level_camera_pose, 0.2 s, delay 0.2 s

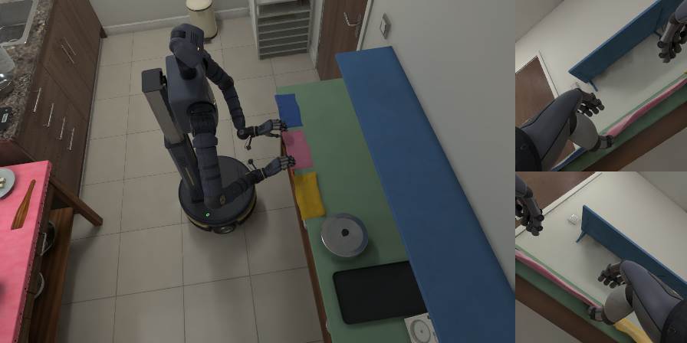R 76 1566 958, 88 41 25, 38 -91 16, 53, tips 15 13 124, 21 81 125, 4 81 125, -13 81 122, -27 83 109. L 47 1567 1159, 91 41 2, -42 91 4, 53, tips 15 -13 125, 21 -80 126, 4 -81 126, -13 -81 121, -27 -83 109. Base. Camera 2378, -5 86 50, 100 6 0
R519892490588541525538409516053t500500500i500500500m500500500r500500500l500500500 L512892540591541502458591504053t500500500i500500500m500500500r500500500l500500500 B500500500

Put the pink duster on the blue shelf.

R521895490588541525538409516053t500501500 L513895540591541502459591504053
